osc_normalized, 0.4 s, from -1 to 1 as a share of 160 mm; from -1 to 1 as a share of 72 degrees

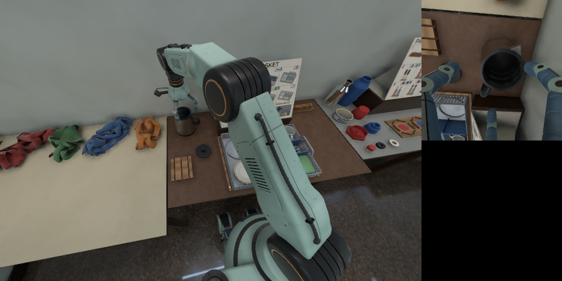R 567 257 184, -1 0 -100, 90 -43 -1, 111, tips 0 -64 147, 55 32 147, -55 32 147. Base. Head -9 58. Camera 42 199 698, 53 -8 -85, -16 -99 0

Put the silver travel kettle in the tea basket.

[0.112, 0.030, 0.003, -0.003, -0.001, -0.007, -0.57, 0.000, 0.000, 0.000, 0.000, 0.000, 0.000, 0.000, 0.000, 0.000, 0.000, 0.000, 0.000, 0.000, 0.000]
